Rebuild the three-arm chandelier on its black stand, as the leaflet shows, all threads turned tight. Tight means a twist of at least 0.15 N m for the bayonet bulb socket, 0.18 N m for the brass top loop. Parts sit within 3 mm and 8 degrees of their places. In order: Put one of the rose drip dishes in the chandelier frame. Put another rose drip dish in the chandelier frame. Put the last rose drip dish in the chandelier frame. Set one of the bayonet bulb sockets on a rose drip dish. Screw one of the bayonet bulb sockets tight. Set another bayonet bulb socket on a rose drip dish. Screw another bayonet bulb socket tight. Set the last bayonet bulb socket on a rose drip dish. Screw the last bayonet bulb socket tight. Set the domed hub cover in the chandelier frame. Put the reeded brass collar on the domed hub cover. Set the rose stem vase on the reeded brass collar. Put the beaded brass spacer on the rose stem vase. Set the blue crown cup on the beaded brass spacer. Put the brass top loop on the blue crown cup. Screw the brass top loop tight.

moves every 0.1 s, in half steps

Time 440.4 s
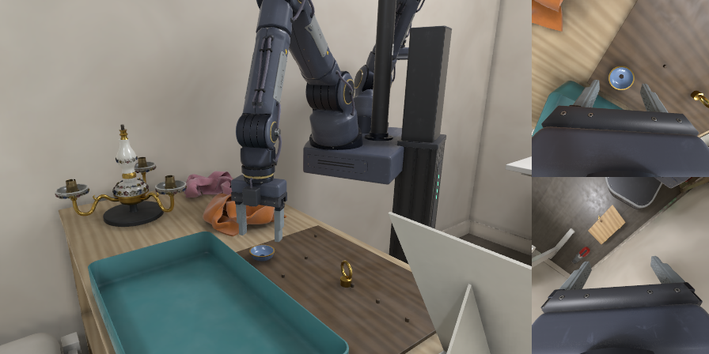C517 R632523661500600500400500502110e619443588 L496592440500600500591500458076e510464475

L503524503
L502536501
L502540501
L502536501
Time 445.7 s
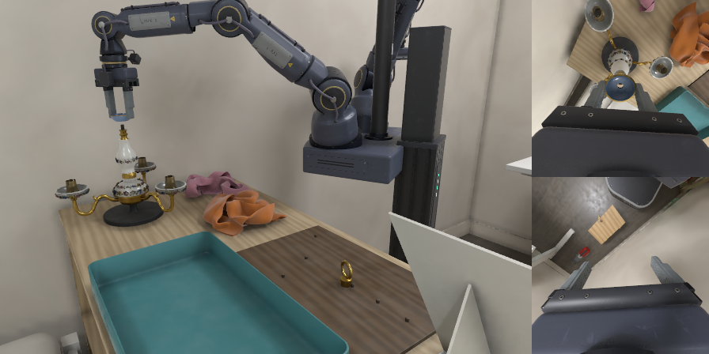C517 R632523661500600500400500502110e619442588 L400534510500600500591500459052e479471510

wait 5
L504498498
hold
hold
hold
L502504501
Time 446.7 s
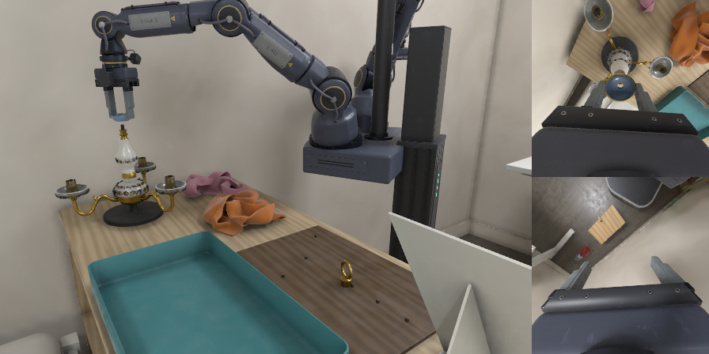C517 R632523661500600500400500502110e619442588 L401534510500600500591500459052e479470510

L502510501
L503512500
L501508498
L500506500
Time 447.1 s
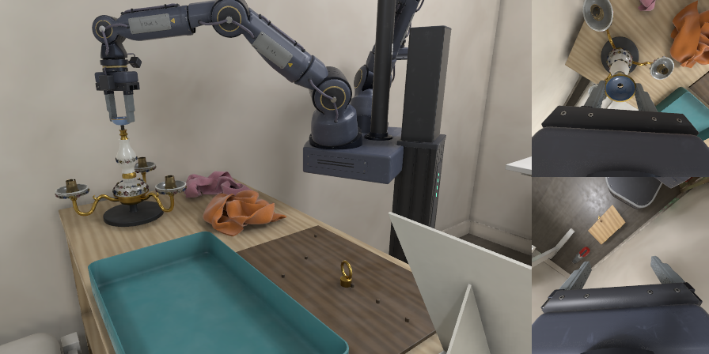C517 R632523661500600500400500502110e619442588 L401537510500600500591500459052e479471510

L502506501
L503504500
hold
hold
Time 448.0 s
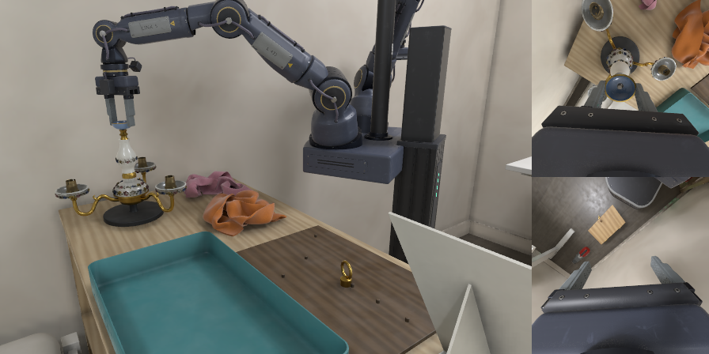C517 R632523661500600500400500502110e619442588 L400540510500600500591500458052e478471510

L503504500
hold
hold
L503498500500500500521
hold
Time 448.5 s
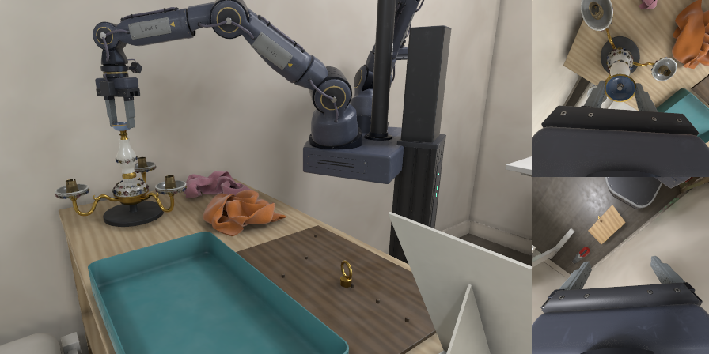C517 R632523661500600500400500502110e619442588 L400541510500600500591500459052e478471510

hold
hold
hold
hold
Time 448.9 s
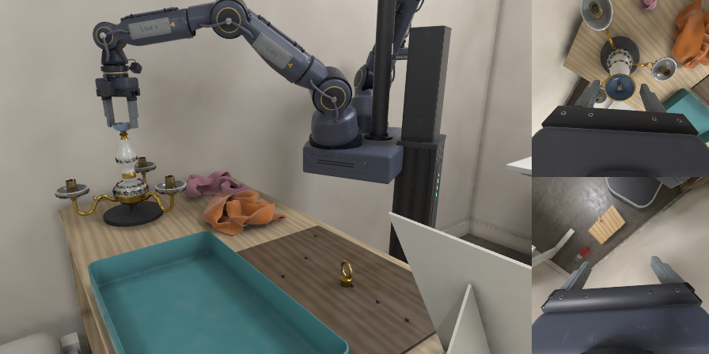C517 R632523661500600500400500502110e619442588 L400541510500600500591500459073e478471510

L503474503
L507452498
L532450480
L563464459
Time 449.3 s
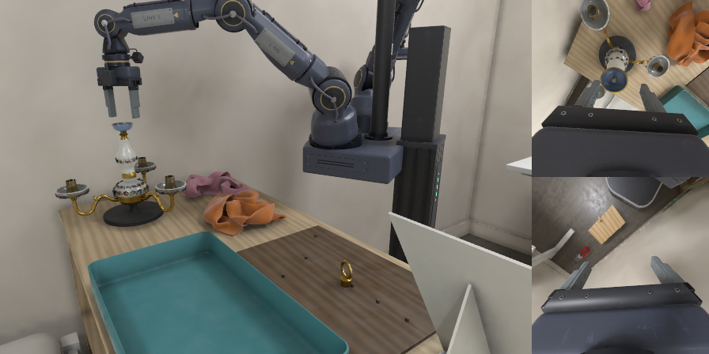C517 R632523661500600500400500502110e619442588 L405533507500600500591500458073e481468509

L587482440
L599498432500496500496
L603514430500490500500
L603522430500486500492e580456470
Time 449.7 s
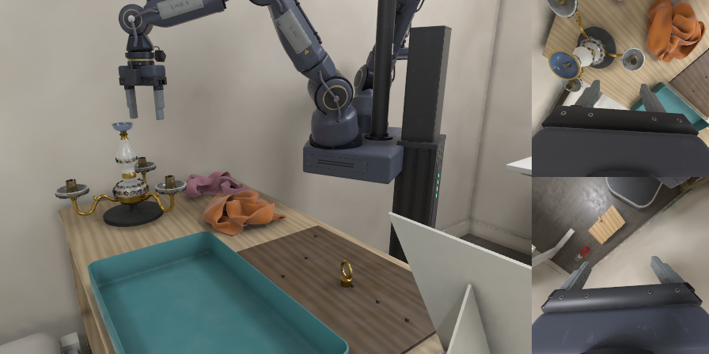C517 R632523661500600500400500502110e619442588 L426534492499600500593501463073e499454502

L600526430500484500500e570466475
L599528429500482500495
L602530429501480498500
L600532430501480498496
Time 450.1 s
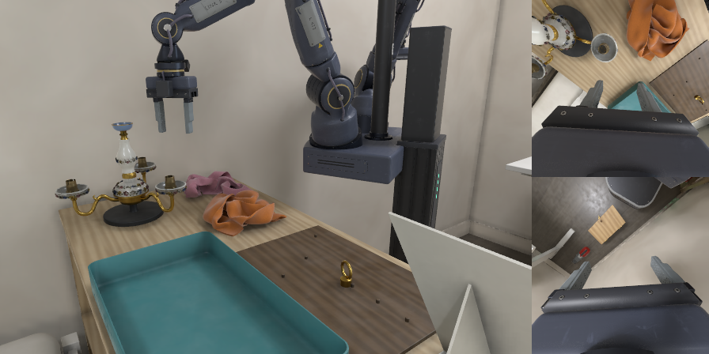C517 R632523661500600500400500502110e619442588 L447540477499600500597501476058e513447498

L596530432500482500500
L599532429498482499497
L600532427498482499500
L597530430500482500496
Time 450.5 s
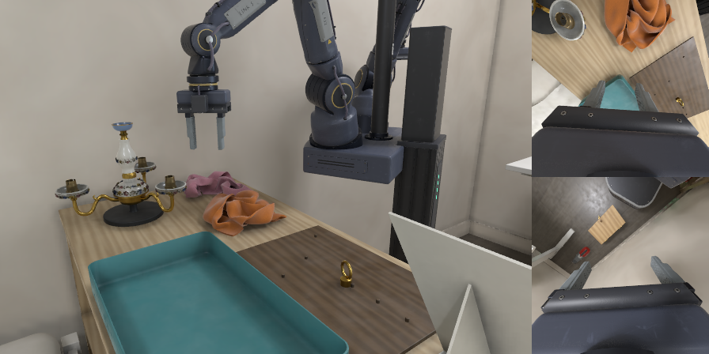C517 R632523661500600500400500502110e619442588 L468548462499600500599501489051e521444498

L597530430500480500500
L597530430500480500496
L595530431498482499500
L597532430498482499497
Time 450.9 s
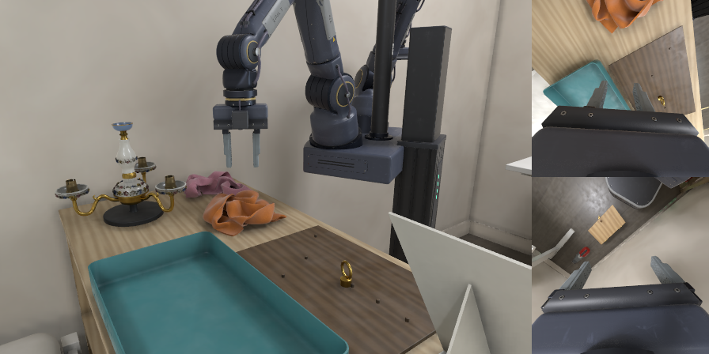C517 R632523661500600500400500502110e619442588 L490555447499600500600501504044e522444497

L597532430500482500500
L597530430500482500496
L596530429498480499500
L597530428498480499496
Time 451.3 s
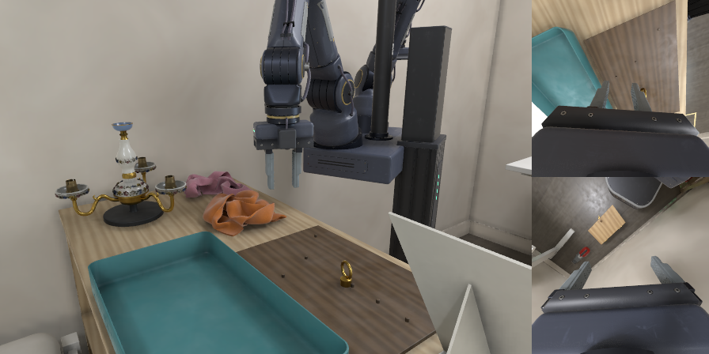C517 R632523661500600500400500502110e619442588 L511562431499600500598501518036e519449490

L596530432500482500500e498536441
L597534430500482500497
L590542437500482500500
L582554443498484499500
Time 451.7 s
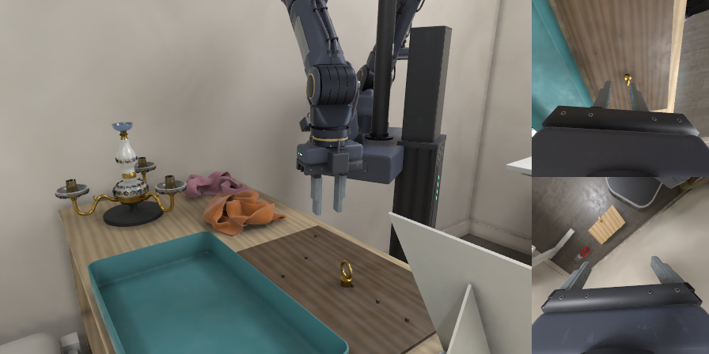C517 R632523661500600500400500502110e619442588 L531570417499600501595501531033e519458476

L557566459498490499500
L532574477498494499500
L512568492
L501550498
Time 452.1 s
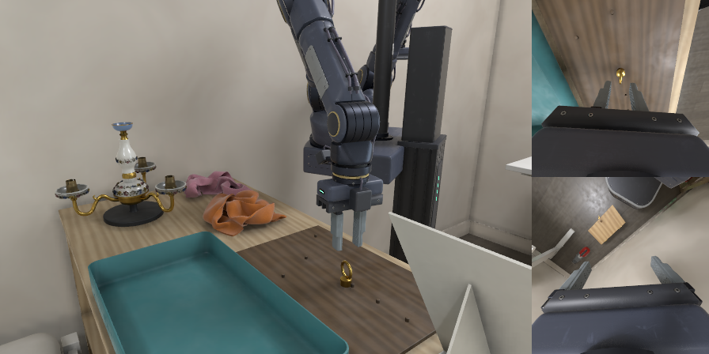C517 R632523661500600500400500502110e619442588 L537585412500600500594500535033e520469464

L499524502
hold
L499498504
hold
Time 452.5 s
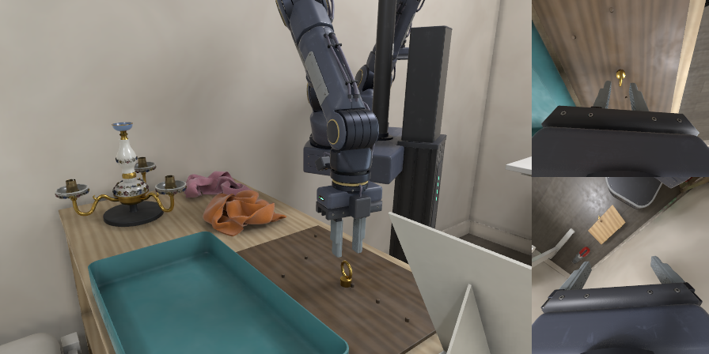C517 R632523661500600500400500502110e619442588 L537587412500600500594500535033e520471463

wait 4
L497498503
hold
hold
hold
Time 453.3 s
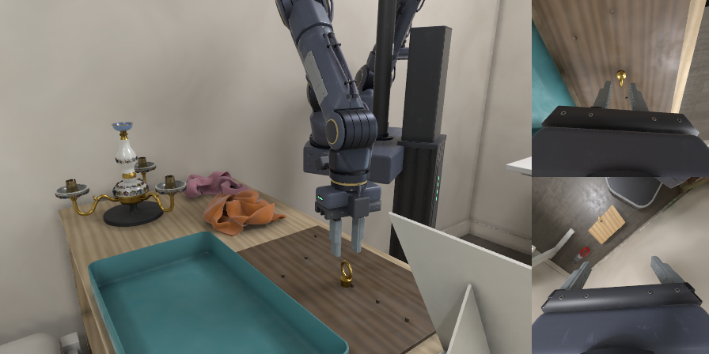C517 R632523661500600500400500502110e619442588 L537587412500600500594500535033e519471463

L500514503
L500530503
L500542503
L500544503
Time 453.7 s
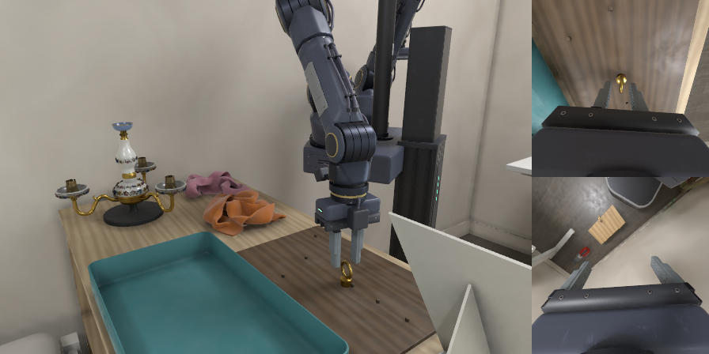C517 R632523661500600500400500502110e619442588 L537594413500600500594500535033e519475461

L502538501
L499530502
L499514502
L500504503
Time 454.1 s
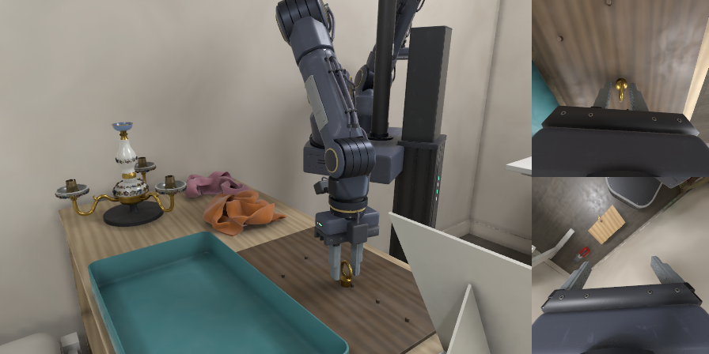C517 R632523661500600500400500502110e619442588 L537600413500600500594500535033e519479458

hold
L500498503500498500467
hold
hold
hold
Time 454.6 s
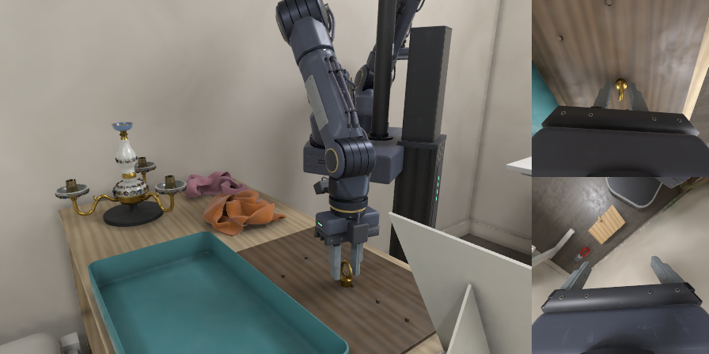C517 R632523661500600500400500502110e619442588 L537600413500600500593500536032e519479458

hold
hold
hold
hold
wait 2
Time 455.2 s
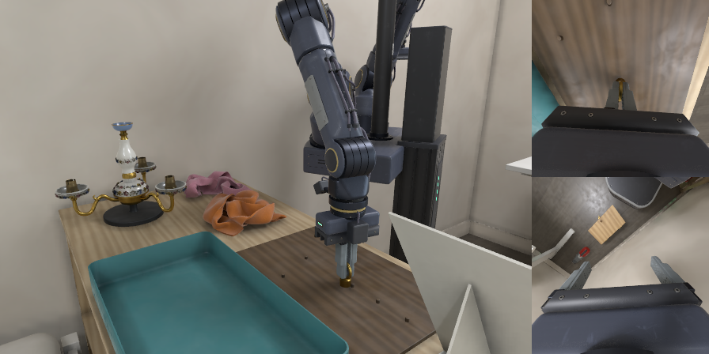C517 R632523661500600500400500502110e619442588 L537600413500600500593500536006e519479458

L500476500
L500450500
L500420503
L499402504
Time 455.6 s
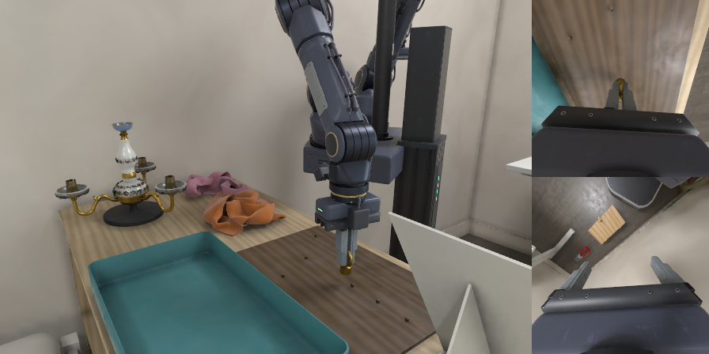C517 R632523661500600500400500502110e619442588 L537590413500600500593500536006e519473462

L489394509500498500500
L476396519502494501500
L451410537502486501500
L429430553500478500500
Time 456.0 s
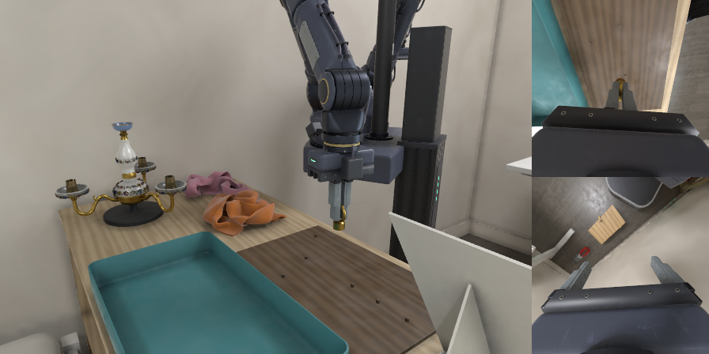C517 R632523661500600500400500502110e619442588 L532569417499600500591501541006e518459475

L412446565501474498500
L406458572501472498500
L406464572500472500500
L401464571500470500500
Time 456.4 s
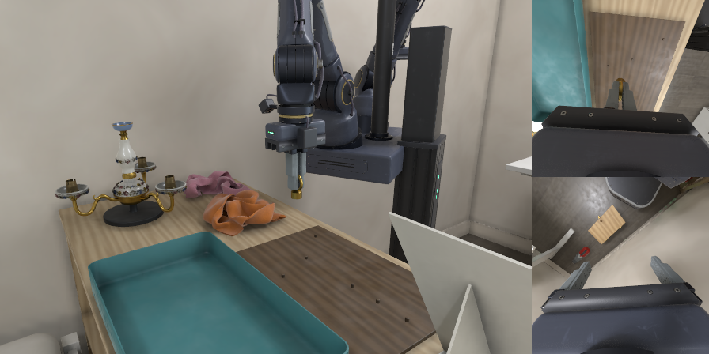C517 R632523661500600500400500502110e619442588 L512559431500600500581500558006e518449490

L405466569502470501500
L404466571502470501500
L407466571500470500500
L403464572500470500500
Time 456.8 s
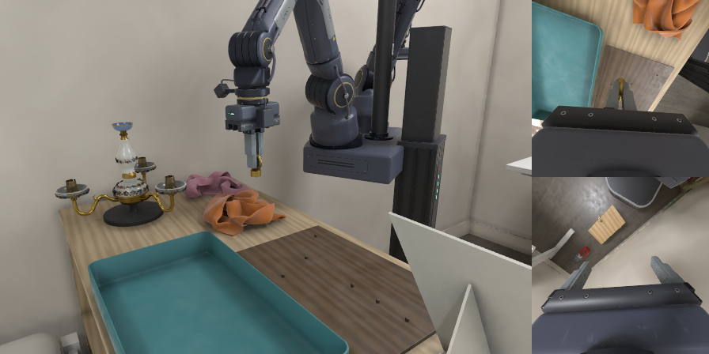C517 R632523661500600500400500502110e619442588 L491552446500600500567500574006e522444498

L402464570500470500500
L404466571502470501500
L404466571502470501500
L403466572500470500500
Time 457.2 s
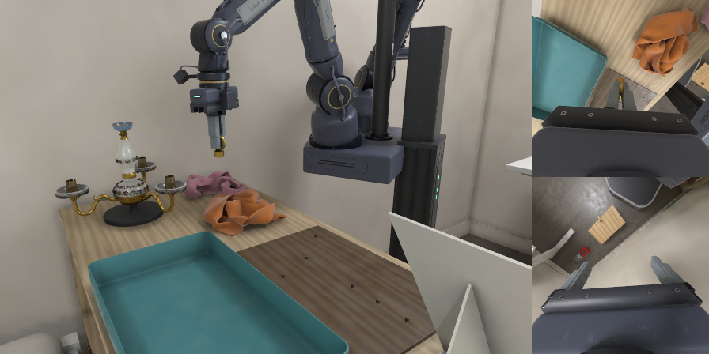C517 R632523661500600500400500502110e619442588 L470544460500600500549500587006e522443500

L404466571500470500500e477508499
L404466571502470501500
L407466568502472501500
L403464572500472500500
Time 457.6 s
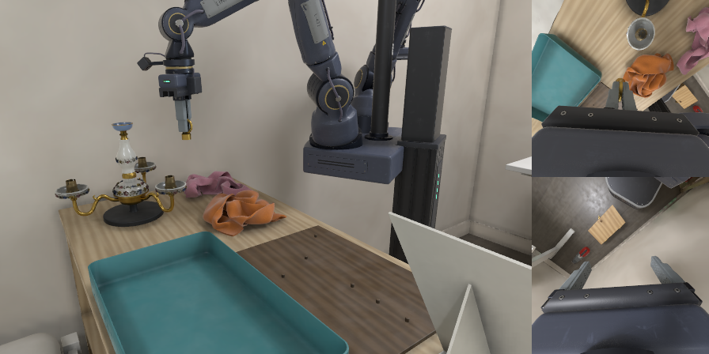C517 R632523661500600500400500502110e619442588 L449537475500600500529500596006e515446501

L405466569500470500500
L407468571499470502500
L404470571499470502500
L409474568500468500500
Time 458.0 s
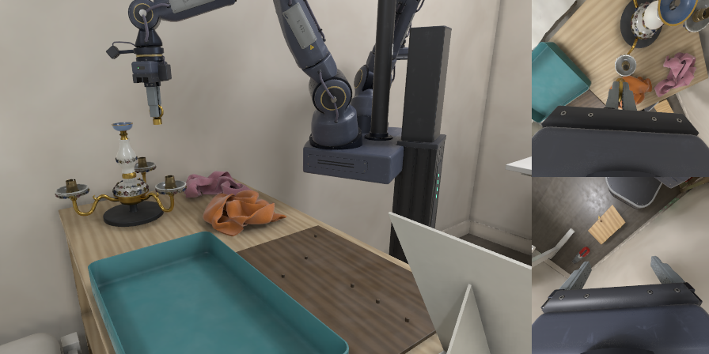C517 R632523661500600500400500502110e619442588 L428530490500600500508500600006e502451505

L424484556502472501500e435532550
L444492542502478501500e444526573
L454494537500480500500e446530586
L454494537499480502500e445540590
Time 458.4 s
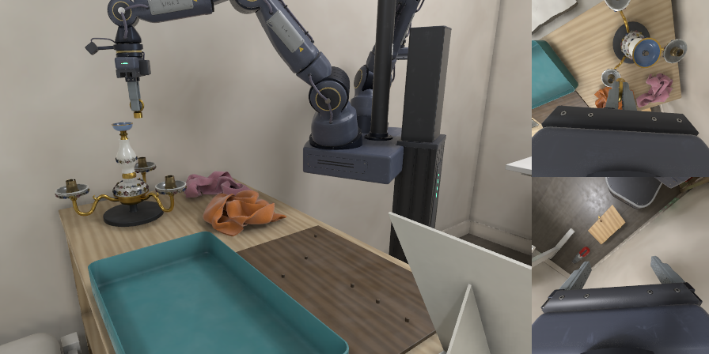C517 R632523661500600500400500502110e619442588 L414528500501600500489500599006e489458519

L459496531499482502500e453544578
L468496523499486502500e459546562
L473498517500488500500e463550553
L476500516502488501500e460558550
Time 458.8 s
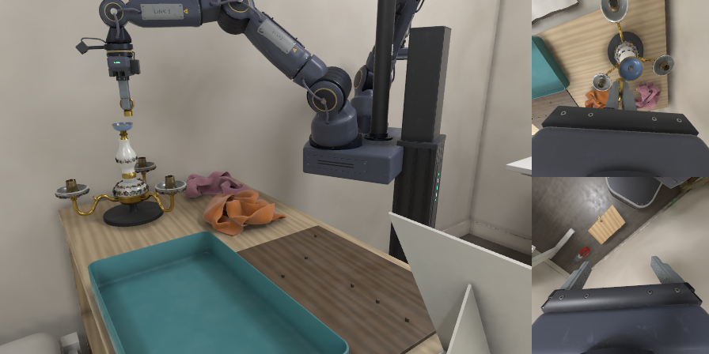C517 R632523661500600500400500502110e619443588 L406528506500600500477500597006e479468533

L475500518502486501500e456572552
L479506519500490500500e461572540
L483518514500494500500e470564530
L492518506e484540516
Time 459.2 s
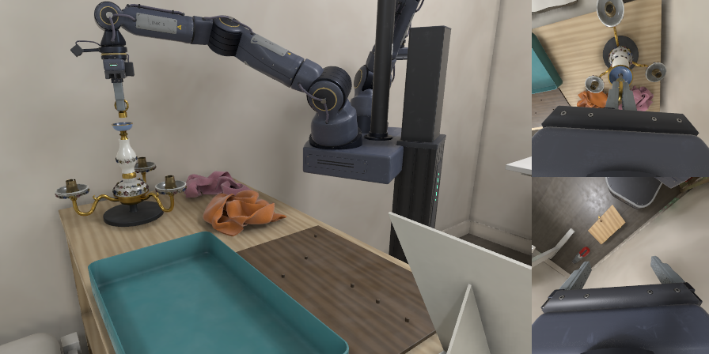C517 R632523661500600500400500502110e619442588 L401530510500600500470500596006e471483542

hold
hold
L503498500
hold
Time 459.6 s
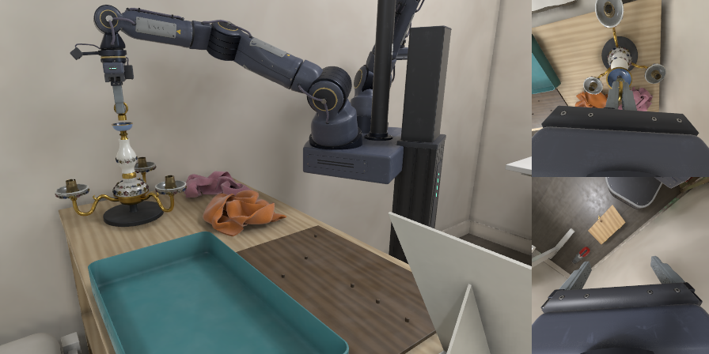C517 R632523661500600500400500502110e619442588 L400531510500600500470500595006e470484543

hold
hold
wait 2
L505496497
L507496495500498500500
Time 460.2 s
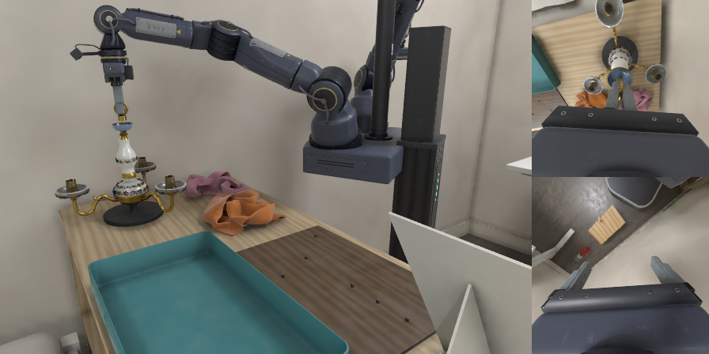C517 R632523661500600500400500502110e619442588 L400531510500600500470500595006e470484543

hold
hold
hold
L501506498
L500514497
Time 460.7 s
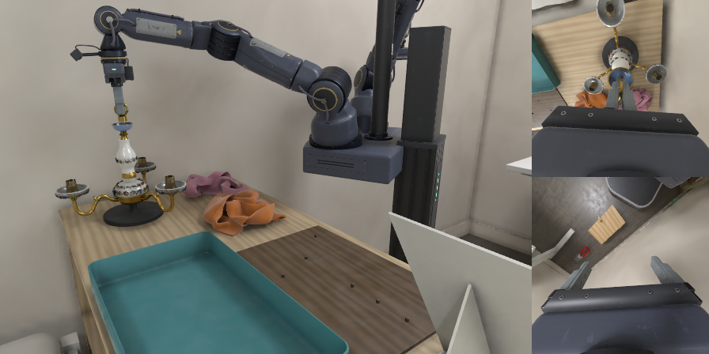C517 R632523661500600500400500502110e619442588 L400532510500600500469500595006e470484543

L500514497
L501508498
L503508500
L502510501
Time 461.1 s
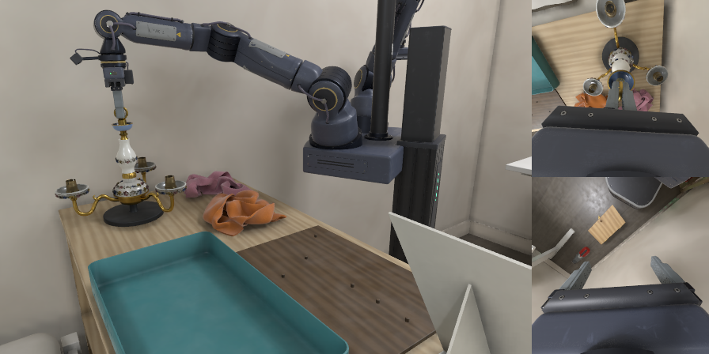C517 R632523661500600500400500502110e619442588 L400534509500600500469500595006e470485543

L502512501
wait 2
L503504500
L504496498
hold
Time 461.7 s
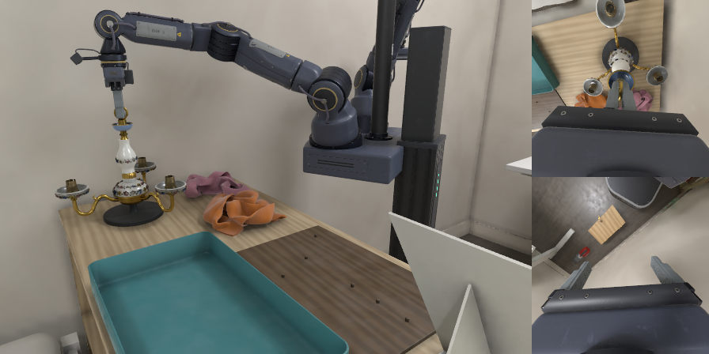C517 R632523661500600500400500502110e619443588 L400534509500600500469500595006e470485543

hold
L503500500
L503502500
L503502500
hold
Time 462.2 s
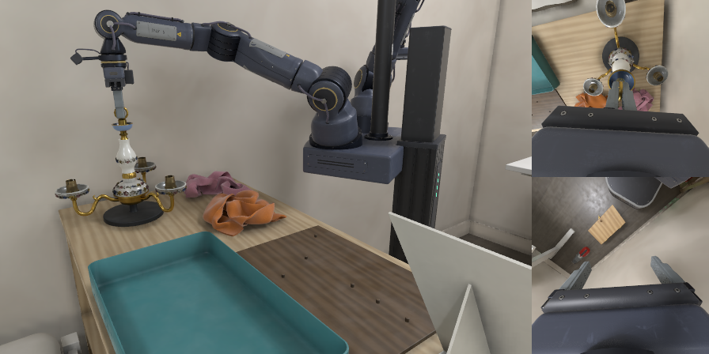C517 R632523661500600500400500502110e619442588 L400534509500600500469500595006e470485543

hold
L503498503
L503496503
L503496503
hold
L503500500
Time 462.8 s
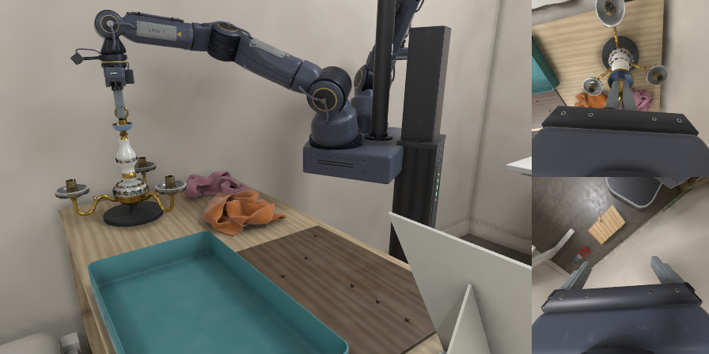C517 R632523661500600500400500502110e619442588 L400534510500600500469500595006e470485544

L503504500
hold
hold
L502498501
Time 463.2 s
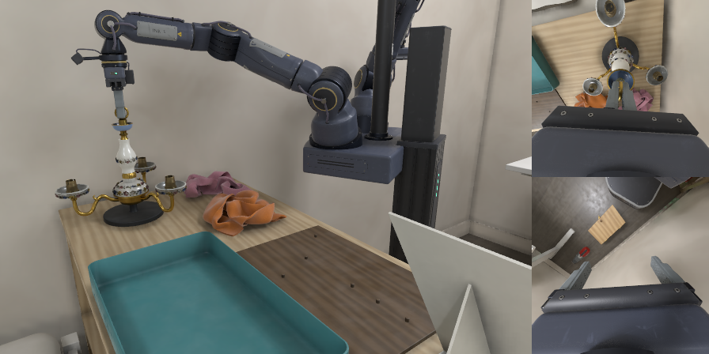C517 R632523661500600500400500502110e619442588 L400534510500600500469500595006e470485544

L499496502
hold
hold
L503500500
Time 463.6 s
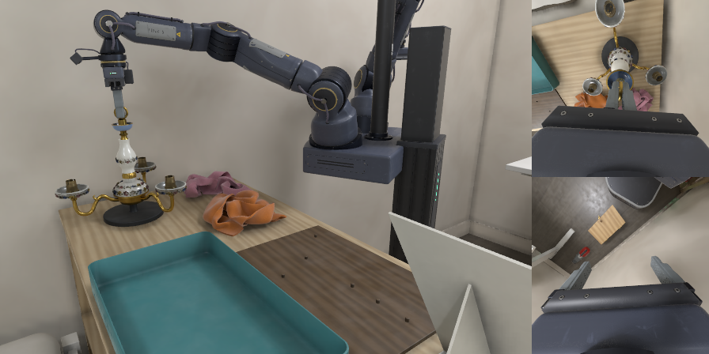C517 R632523661500600500400500502110e619442588 L400534510500600500469500595006e470485543

L503504500
hold
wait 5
L504498501
hold
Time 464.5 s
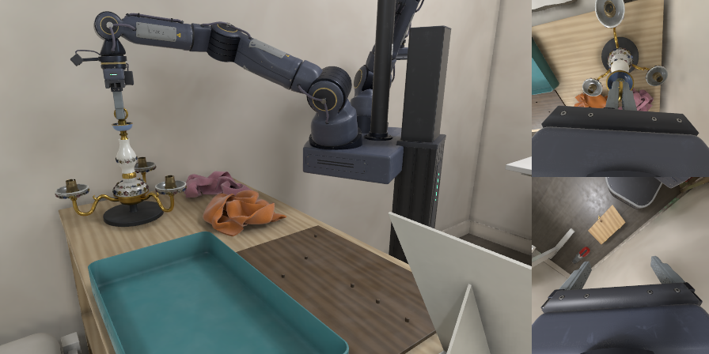C517 R632523661500600500400500502110e619442588 L400535510500600500469500595006e470485544

hold
L504502501
L504506501
hold
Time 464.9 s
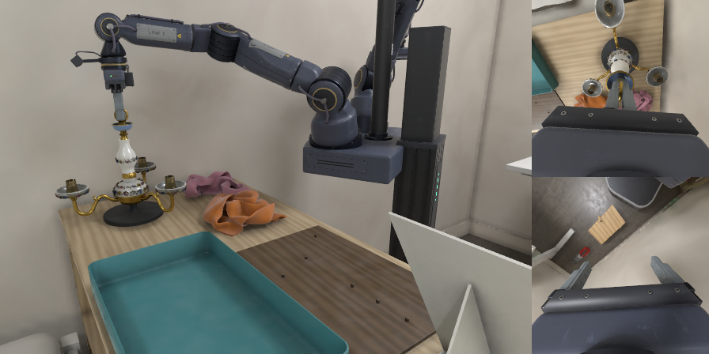C517 R632523661500600500400500502110e619442588 L400536510500600500469500595006e470485544

hold
L506498502500500500500
hold
L506498502500508500500
L506498502500548500500e500502503
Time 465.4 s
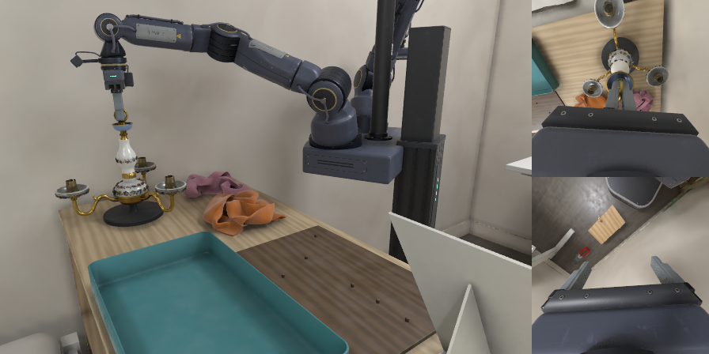C517 R632523661500600500400500502110e619442588 L400536510500600500471500596006e470485544

L506498502500592500500
L506498502500614500500
L506498502500616500500
L506498502500618500500e503492500
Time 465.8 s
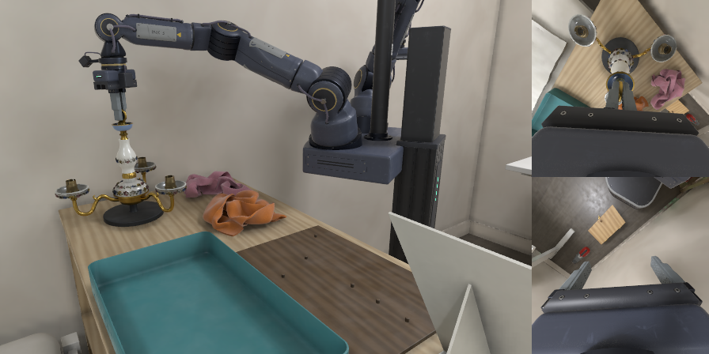C517 R632523661500600500400500502110e619443588 L400536510500600500545500589006e471484543

L506498502500616500500
L507498501500616500500
L507498501500618500500
L506498500500618500500e505492497
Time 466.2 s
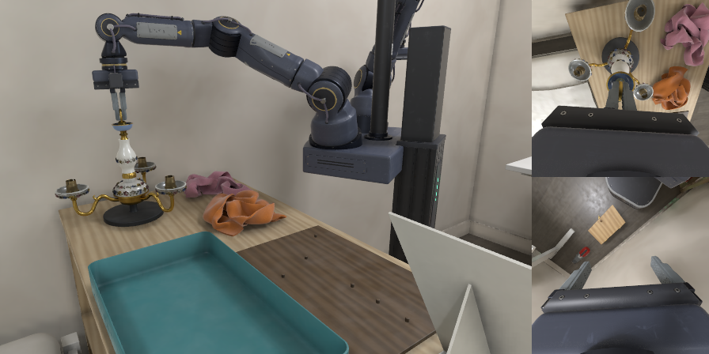C517 R632523661500600500400500502110e619442588 L400536510500600500597500524006e472481542

L506498500500618500500
L506498500500620500500
L506498500500618500500
L504498498500618500500e505492494
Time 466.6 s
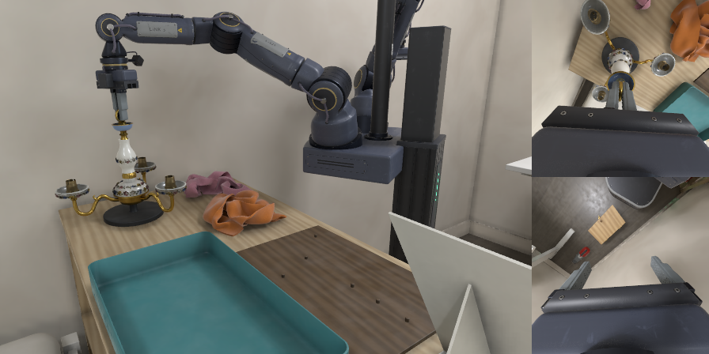C517 R632523661500600500400500502110e619442588 L400536510500600500581500442006e473479541

L504498498499618502500
L504498498499618502500
L504498498500618500500
L504498498500616500500e503492490
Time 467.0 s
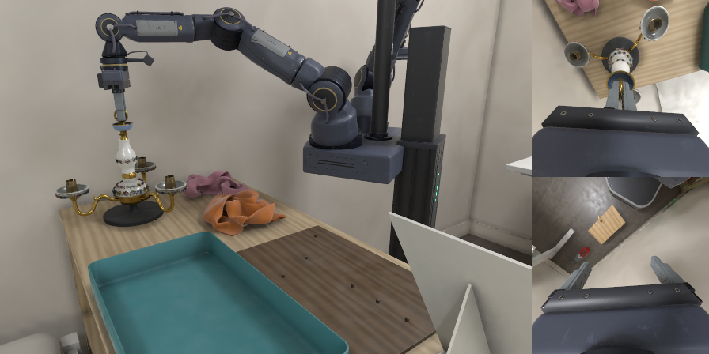C517 R632523661500600500400500502110e619442588 L401536510500600500507500400006e474476539

L503498500500616500500
L503498500500616500500
L503498500500618500500
L503498500500616500500e503494490
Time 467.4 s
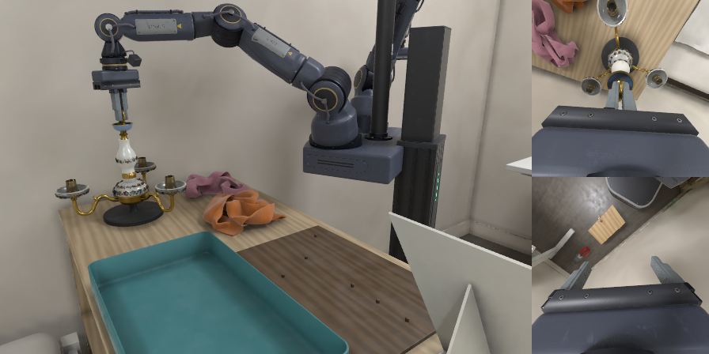C517 R632523661500600500400500502110e619442588 L401536510500600500429500430006e475475536

L502498501500618500500
L502498501500614500500
L502498501500618500500
L502498501500618500500e503494490
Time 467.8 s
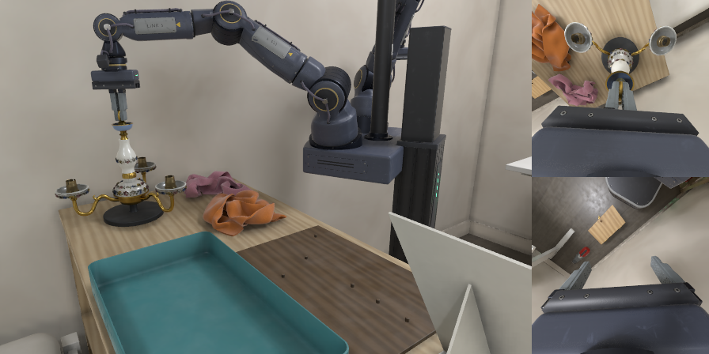C517 R632523661500600500400500502110e619443588 L400536509500600500401500510006e475473532

L503498503500614500500
L503498503500616500500
L503498503500610500500
L503498503500578500500
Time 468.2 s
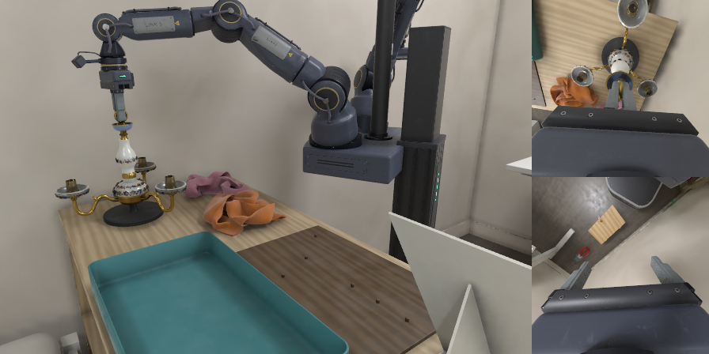C517 R632523661500600500400500502110e619442588 L400536510500600500442500581006e476472530

L504498501500544500500
L504500501500528500500
L506500502500524500500e508492475
L506500502500524500500e511488449
